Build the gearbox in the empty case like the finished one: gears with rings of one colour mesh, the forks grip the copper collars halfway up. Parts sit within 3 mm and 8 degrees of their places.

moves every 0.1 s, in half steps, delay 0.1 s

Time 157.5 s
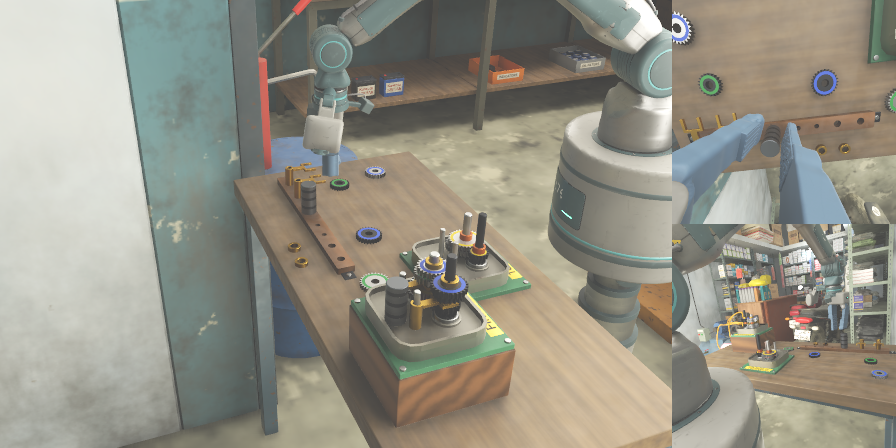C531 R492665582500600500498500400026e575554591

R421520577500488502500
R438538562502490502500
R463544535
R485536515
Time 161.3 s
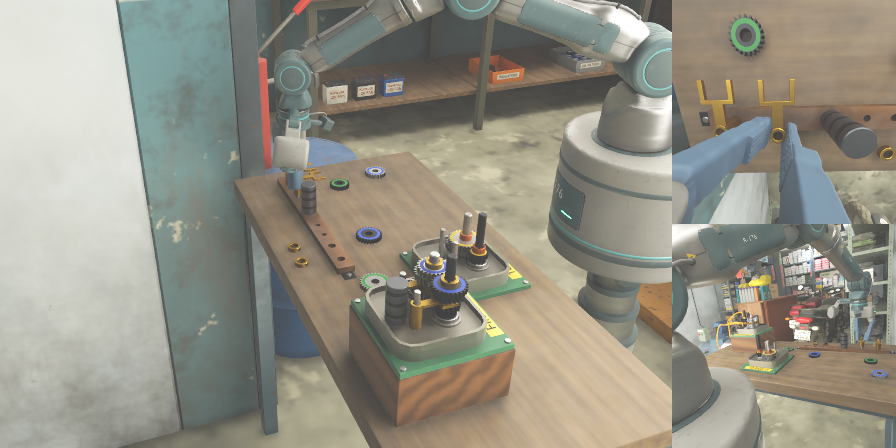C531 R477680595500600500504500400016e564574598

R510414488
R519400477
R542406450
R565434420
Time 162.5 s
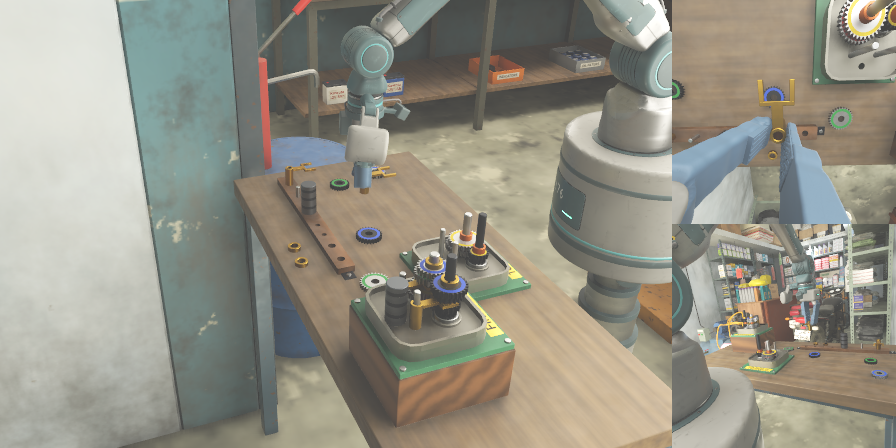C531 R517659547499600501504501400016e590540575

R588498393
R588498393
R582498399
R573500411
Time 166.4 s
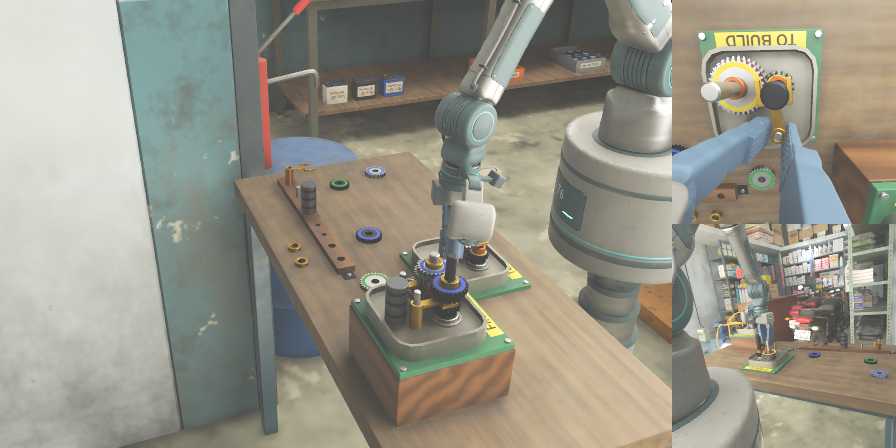C531 R552678519500600498504498400016e600540557

hold
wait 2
R500496504500508502500
R498498504500516500500
R498500504502514500500
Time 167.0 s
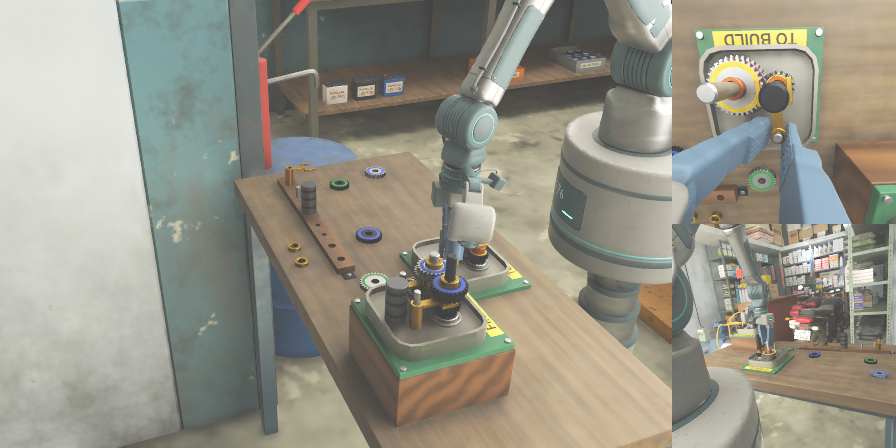C531 R552678519499600498501498400016e600540557

R498504504
R500506504
R500508504500500502500
R500510504
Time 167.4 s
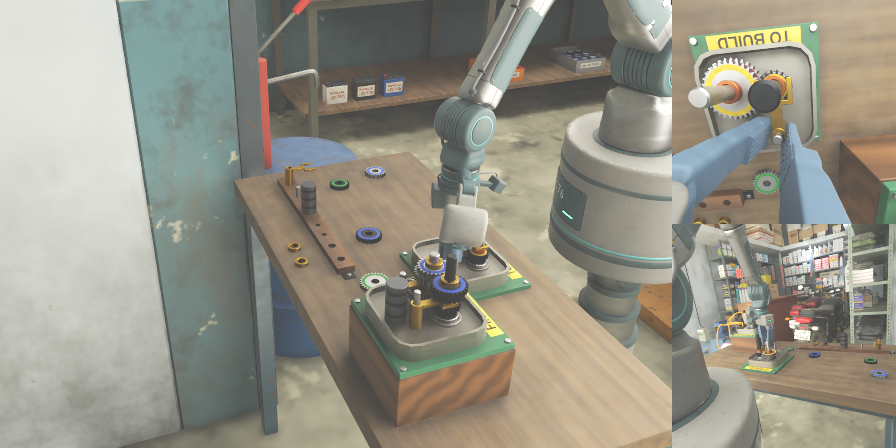C531 R552679519500600499496499400016e600541557

R500510504
R500506504
hold
hold
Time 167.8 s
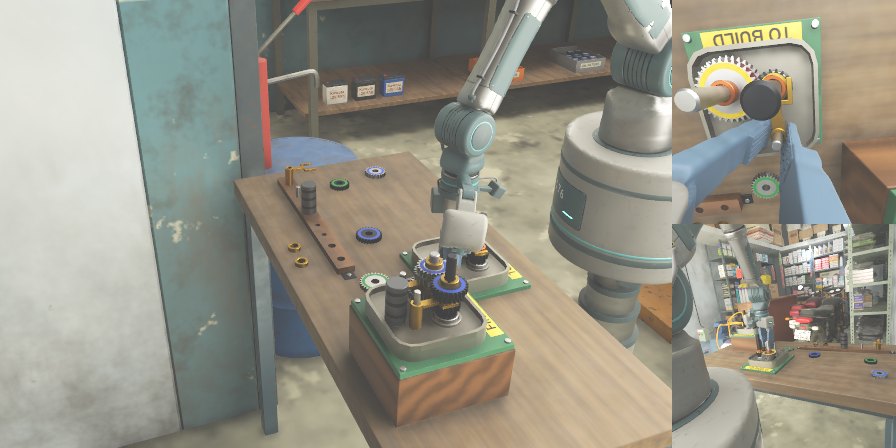C531 R552681519500600498496498400016e599542556

hold
R500498504500500502510
R500498504500500502507
hold
R500496504
hold
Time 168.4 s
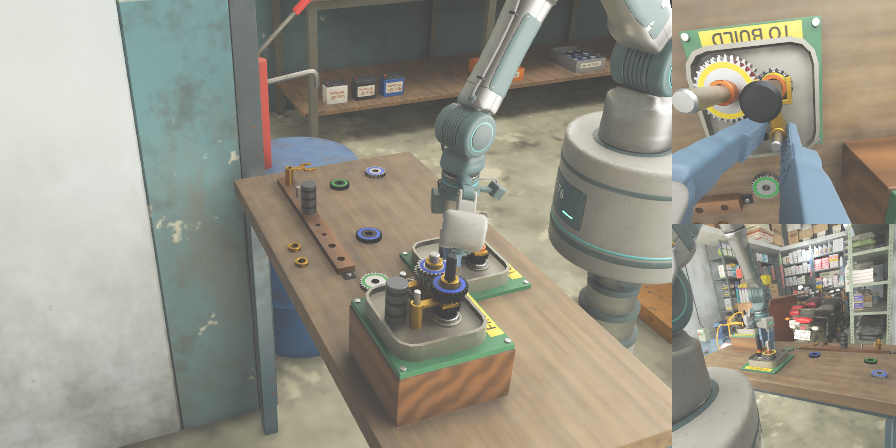C531 R551682519499600498496498400022e599542556

hold
R502494502
R502490500
R502478500
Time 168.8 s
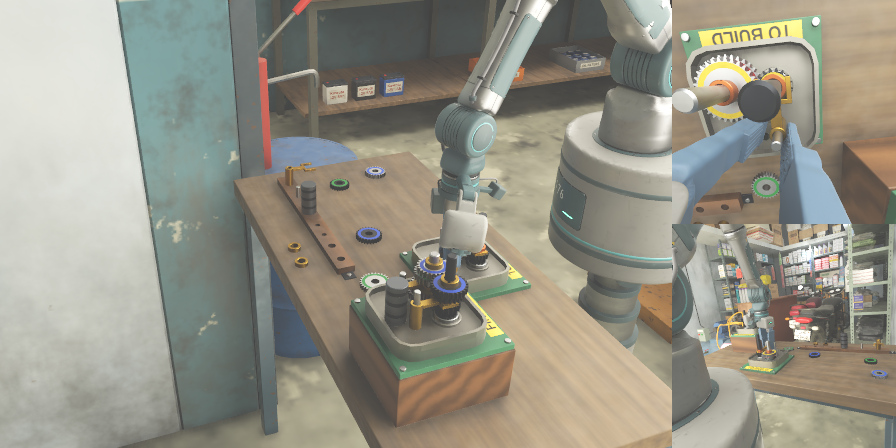C531 R551681519499600498496498400023e599542556

R500464502
R500440504
R494422512500500500503
R468434543
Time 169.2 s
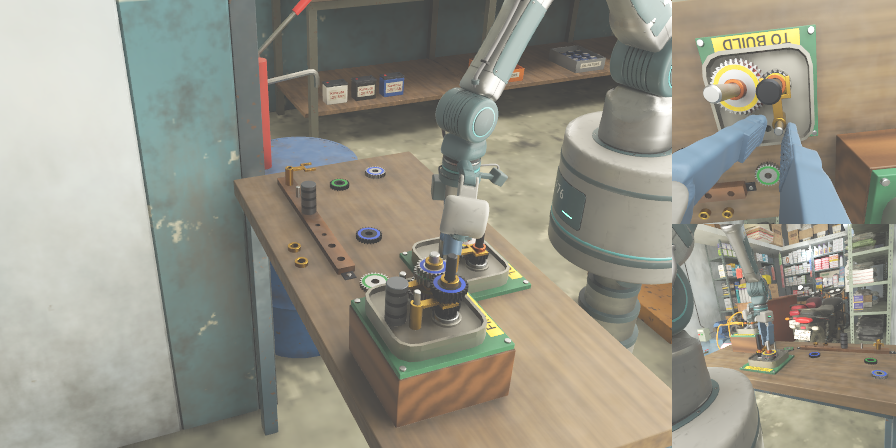C531 R551671520499600498496498400024e604536560

R437460578
R418484599502498498500
R414494603
R416498605502496500500
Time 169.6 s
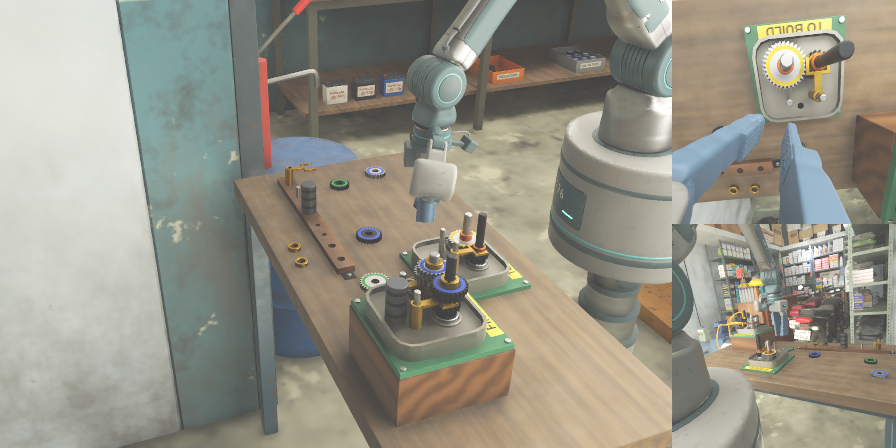C531 R535666537500600499497499400026e598536570

R416498605
R418500605
R416500605502498502500
R416500605502496502500
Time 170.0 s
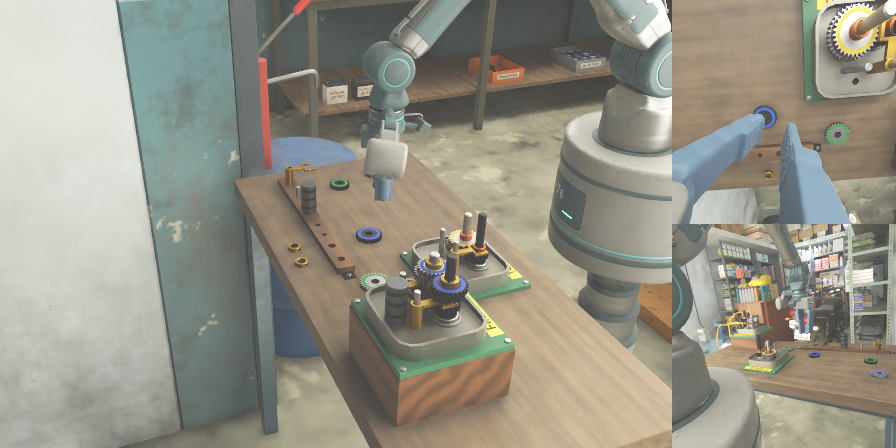C531 R518666557500600499499499400026e588541580

R416500603
R416500603502496500500
R416500603
R416500603
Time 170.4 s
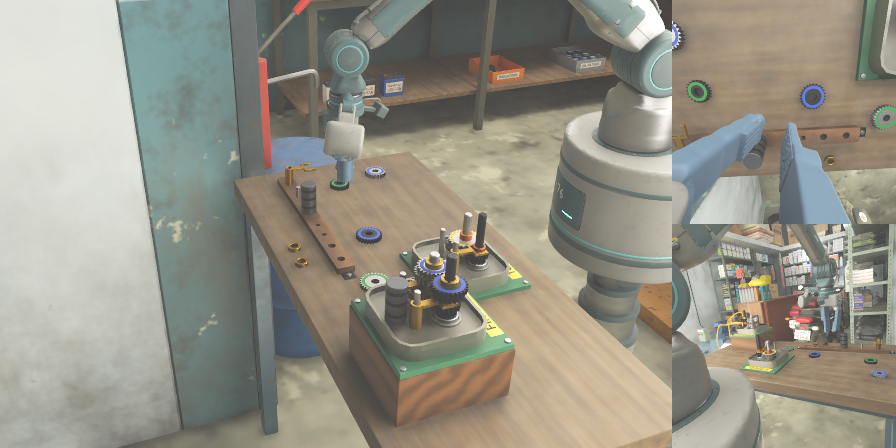C531 R499666578501600499502499400026e578550590

R418502603500498502500
R418502603502496502500
R420508601502496502500
R425518591
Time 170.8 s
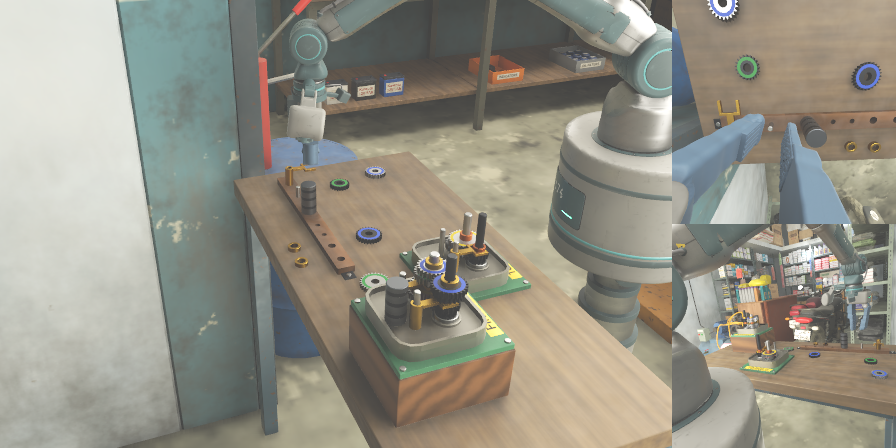C531 R479668601501600499504499400026e568564600

R437528576
R460532550
R481528523
R496516504
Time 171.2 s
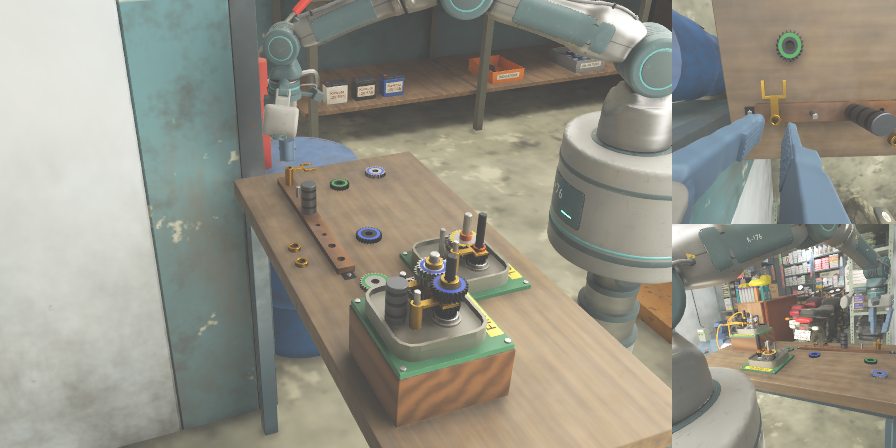C531 R472674610501600499504499400026e562579606

hold
hold
hold
hold
hold
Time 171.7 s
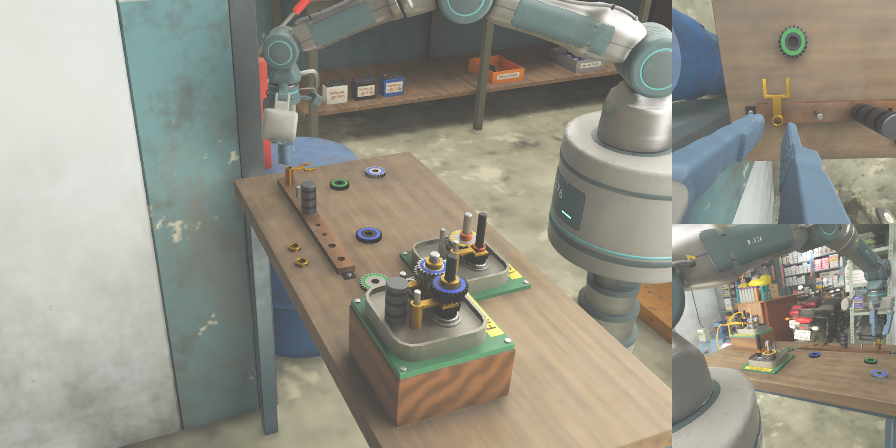C531 R471675610500600500504500400026e562579606

hold
R504496496
R504496494
hold
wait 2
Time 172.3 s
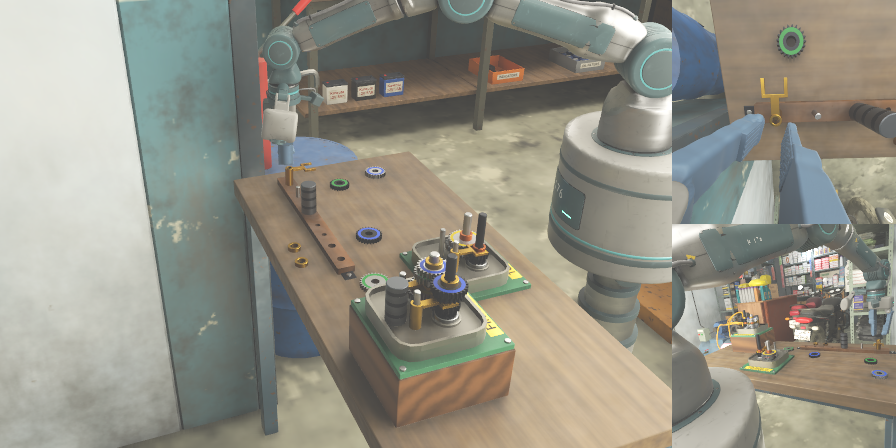C531 R471675609500600500504500400026e562579605

R504510502500498500500
R504522502
R504530502
R502526500
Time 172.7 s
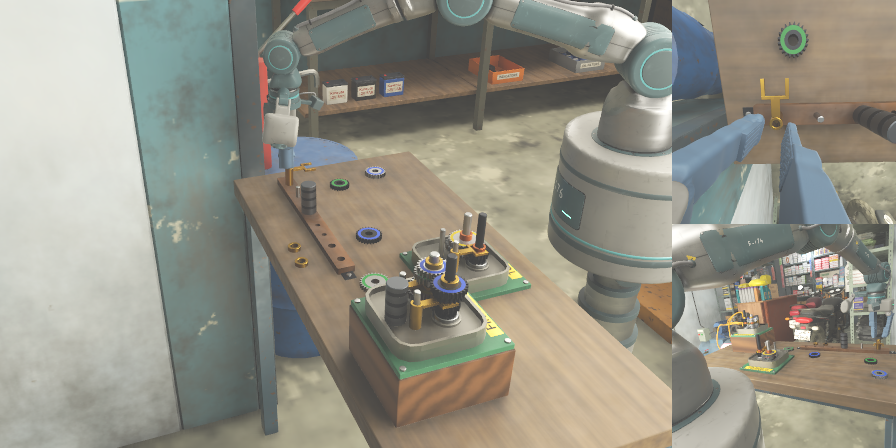C531 R472679610500600500505500400026e561581606

R502524500
R504524500
R504518502
R502510502
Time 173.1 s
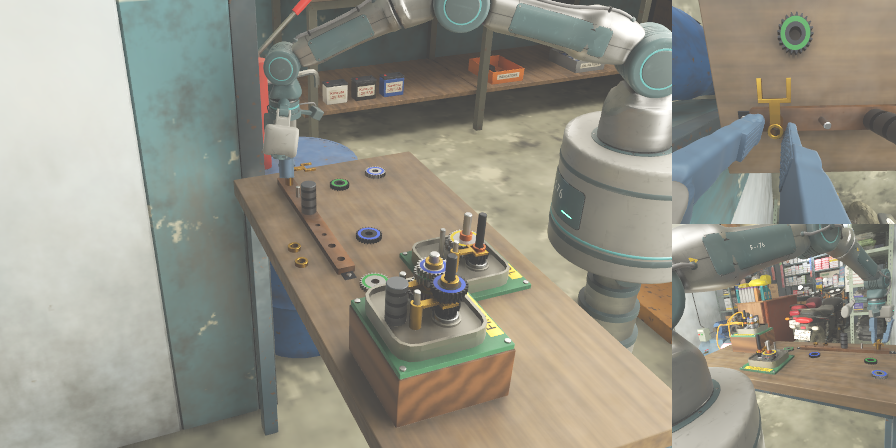C531 R472684610500600500505500400026e560584606

R502502500
hold
R504496498500500500474
hold
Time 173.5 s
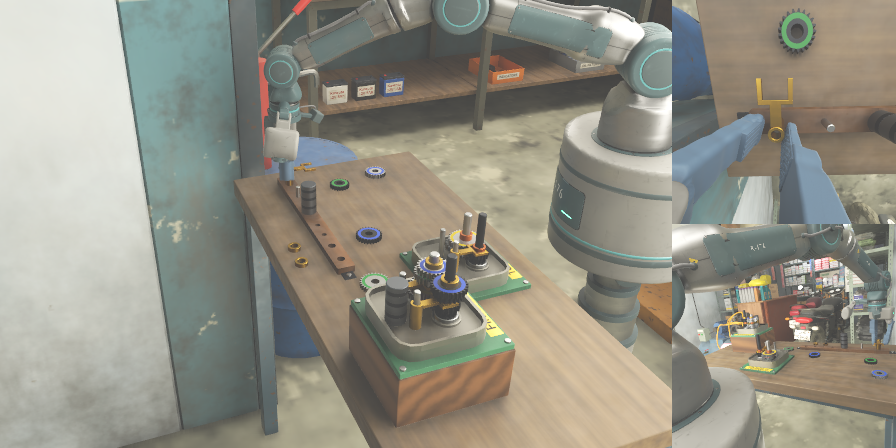C531 R472685610500600500505500400026e560584606

hold
hold
hold
hold
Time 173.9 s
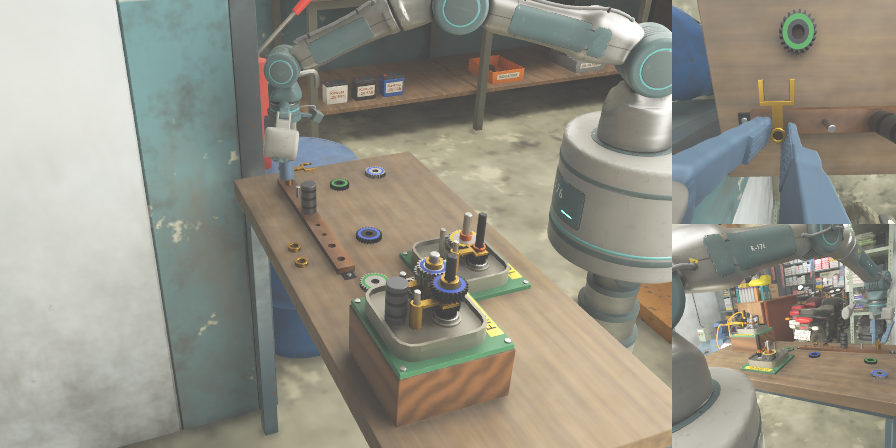C531 R472685610500600500505500400016e560585606

R502484496
R502470496
R504452496
R508442492
R521432473
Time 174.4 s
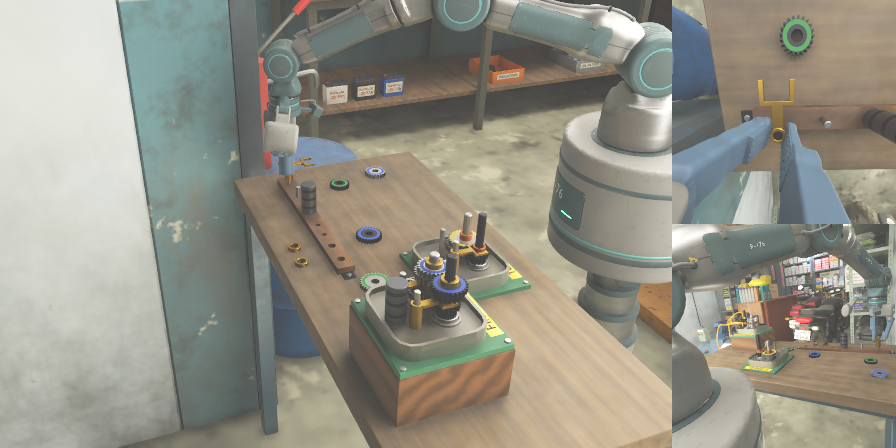C531 R472679610500600500505500400016e562580606

R538428449
R561438422
R577456405
R584474395
